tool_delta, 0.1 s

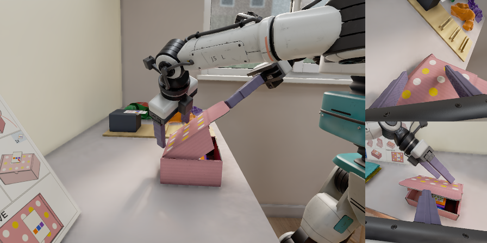R 133 89 665, -75 59 -31, -22 21 95, 0. L -20 176 683, -1 74 67, 60 -53 60, 96. Camera 277, 1 21 98, 100 -3 0

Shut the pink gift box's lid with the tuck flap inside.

R481503509500505498500 L499501501499499499499
